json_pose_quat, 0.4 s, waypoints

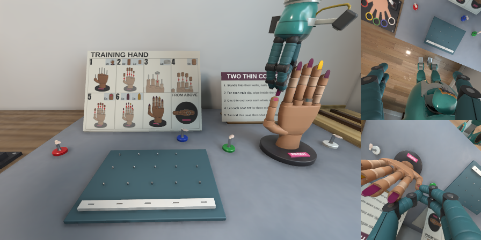R 453 -366 196, 4 -2 -100, -34 94 -3, 0, tips 0 -4 144, 12 5 146, -12 3 146. L 354 113 405, 0 0 -100, 0 -100 0, 126, tips 0 75 145, 12 -74 147, -12 -74 147. Base. Head -20 24. Camera 194 -31 261, 86 -31 -41, -34 -94 0
{"right": {"position": [0.453, -0.366, 0.196], "rotation": [0.021, -0.172, 0.985, -0.012], "gripper": 0.000, "thumb": [0.000, -0.004, 0.144], "index": [0.012, 0.005, 0.146], "middle": [-0.012, 0.003, 0.146]}, "left": {"position": [0.354, 0.113, 0.405], "rotation": [0.000, -1.000, 0.000, -0.001], "gripper": 0.126, "thumb": [0.000, 0.075, 0.145], "index": [0.012, -0.074, 0.147], "middle": [-0.012, -0.074, 0.147]}, "base": [0.000, 0.000, 0.000], "head": [-0.347, 0.418]}

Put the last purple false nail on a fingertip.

{"right": {"position": [0.455, -0.368, 0.187], "rotation": [0.022, -0.172, 0.985, -0.013], "thumb": [0.000, 0.002, 0.142], "index": [0.012, 0.001, 0.144], "middle": [-0.012, -0.002, 0.144]}, "head": [-0.364, 0.414]}
